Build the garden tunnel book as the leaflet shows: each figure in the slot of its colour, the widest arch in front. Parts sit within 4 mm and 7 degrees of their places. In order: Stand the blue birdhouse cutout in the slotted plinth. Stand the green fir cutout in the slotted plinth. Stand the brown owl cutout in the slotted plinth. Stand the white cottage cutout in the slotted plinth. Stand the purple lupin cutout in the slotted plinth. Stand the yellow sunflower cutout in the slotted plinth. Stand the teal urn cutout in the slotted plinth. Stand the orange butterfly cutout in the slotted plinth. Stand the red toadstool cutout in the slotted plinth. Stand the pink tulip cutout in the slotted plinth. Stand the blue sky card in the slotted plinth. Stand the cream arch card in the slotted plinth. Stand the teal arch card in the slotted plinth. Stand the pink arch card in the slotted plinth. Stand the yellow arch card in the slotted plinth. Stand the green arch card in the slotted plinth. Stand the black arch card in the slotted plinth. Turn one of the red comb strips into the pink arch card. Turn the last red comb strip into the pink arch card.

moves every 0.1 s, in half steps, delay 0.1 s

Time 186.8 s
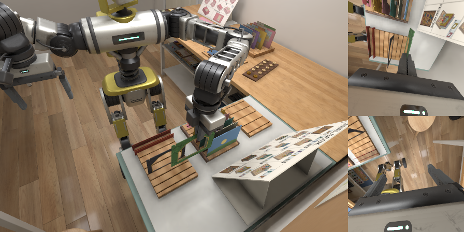C547 R413594347500600500407500462110e348541379 L523614335500600500549500413001e557573398

L512492609
L508498610e553500575
L510498610
L514502609
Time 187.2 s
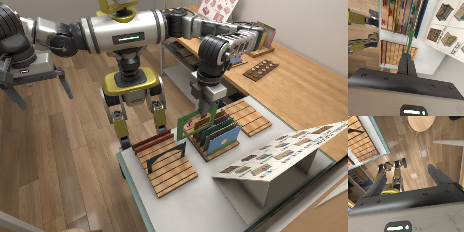C547 R413594347500600500407500462110e348541379 L527611360500600499549499413001e573573418

L520512606
L537530592
L549548573
L550572551
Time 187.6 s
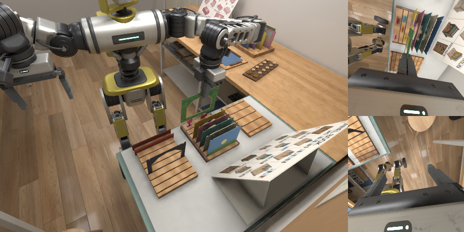C547 R413594347500600500407500462110e348541379 L534615381500600499549499413001e580577438

L546588533
L532596518
L517594510
L506572503
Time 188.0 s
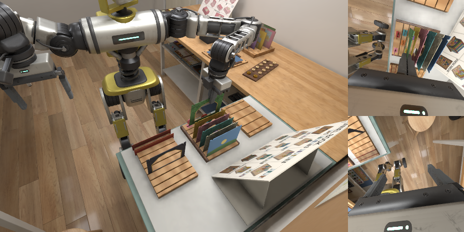C547 R413594347500600500407500462110e348541379 L542634388500600500549500413001e581584448

L502544502
L500522500
L500508500
L500502500
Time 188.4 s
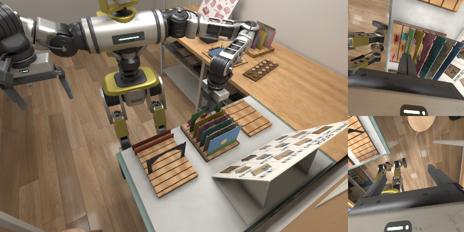C547 R413594347500600500407500462110e348541379 L543642388500600500549500413001e581585449

hold
hold
L500502500
L500506500
L500508500
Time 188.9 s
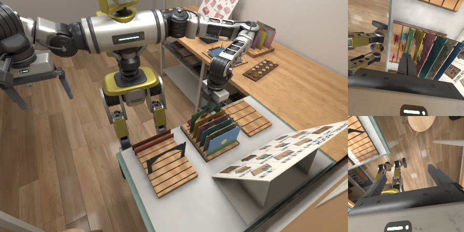C547 R413594347500600500407500462110e348541379 L543643388500600500549500413001e581586449

L500510500
L500510500
L500510500
L500510500
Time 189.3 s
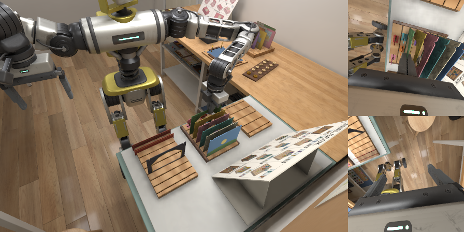C547 R413594347500600500407500462110e348541379 L543645388500600500549500413001e581586449

L500510500
L500512500
L500512500e500498498
L500508500e500494496
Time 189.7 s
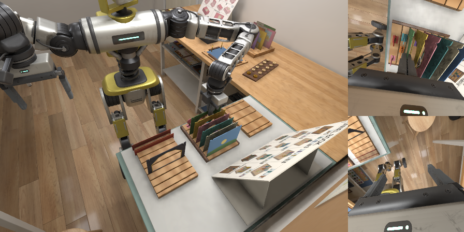C547 R413594347500600500407500462110e348541379 L543648388500600500549500413001e581587449

hold
hold
hold
L500502500500500500513
hold
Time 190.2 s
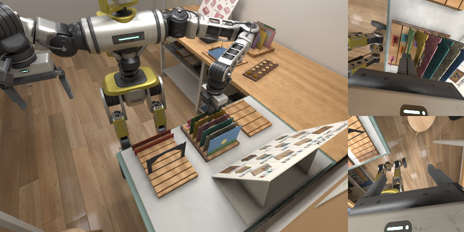C547 R413594347500600500407500462110e348541379 L543648388500600500549500413001e581586449

hold
hold
L500490500
L500474500
